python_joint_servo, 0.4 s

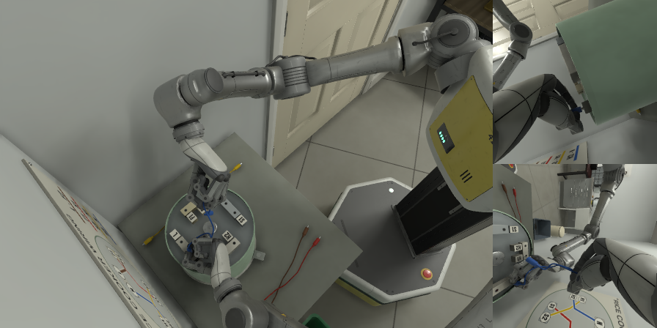R joints 68 23 -16 74 98 -89 -109, 741 18 1102, 46 66 -59, -82 57 0, 0, tips 19 47 123, 19 57 125, 7 49 67, -11 46 60. L joints 66 45 -86 73 18 28 -20, 804 56 928, 83 -48 -29, 50 87 -3, 0, tips 18 -41 121, 19 -62 123, 7 -49 68, -11 -47 60. Torso joints 680. Base. Camera 682 291 1820, -7 -44 -90, -98 21 -2
right.servo_j([1.189, 0.394, -0.276, 1.292, 1.714, -1.562, -1.906])
right.gripper.move(0.000)
right.move_thumb(0.019, 0.047, 0.123)
right.move_index(0.019, 0.057, 0.125)
right.move_middle(0.007, 0.049, 0.067)
right.move_ring(-0.011, 0.046, 0.060)
left.servo_j([1.149, 0.787, -1.497, 1.279, 0.307, 0.481, -0.352])
left.gripper.move(0.000)
left.move_thumb(0.018, -0.041, 0.121)
left.move_index(0.019, -0.062, 0.123)
left.move_middle(0.007, -0.049, 0.068)
left.move_ring(-0.011, -0.047, 0.060)
torso.move(0.680)
base.move(0.000, 0.000, 0.000)

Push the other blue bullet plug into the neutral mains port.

right.servo_j([1.194, 0.392, -0.276, 1.279, 1.714, -1.564, -1.913])
right.move_thumb(0.020, 0.055, 0.119)
right.move_index(0.021, 0.048, 0.120)
right.move_ring(-0.011, 0.046, 0.061)
left.servo_j([1.133, 0.766, -1.498, 1.251, 0.308, 0.491, -0.363])
left.move_thumb(0.022, -0.075, 0.102)
left.move_index(0.028, -0.027, 0.096)
left.move_middle(0.007, -0.048, 0.068)
